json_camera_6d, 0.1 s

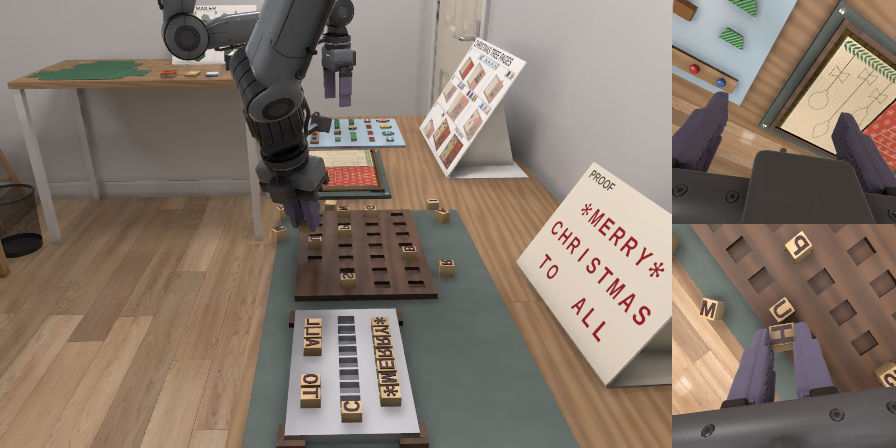R -49 -8 899, 17 67 72, 90 19 -39, 21. L 3 -324 1419, 1 90 43, 36 40 -84, 94. Base. Camera 465, -1 -90 -43
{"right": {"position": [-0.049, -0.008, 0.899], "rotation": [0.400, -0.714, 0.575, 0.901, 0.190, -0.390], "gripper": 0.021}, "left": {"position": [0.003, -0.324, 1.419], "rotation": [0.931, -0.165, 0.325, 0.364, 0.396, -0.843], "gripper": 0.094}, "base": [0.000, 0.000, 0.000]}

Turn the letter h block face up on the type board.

{"right": {"position": [-0.067, 0.017, 0.864], "rotation": [0.450, -0.808, 0.380, 0.832, 0.224, -0.508], "gripper": 0.012}, "left": {"position": [0.004, -0.325, 1.419], "rotation": [0.931, -0.166, 0.324, 0.364, 0.398, -0.842], "gripper": 0.094}, "base": [0.000, 0.000, 0.000]}
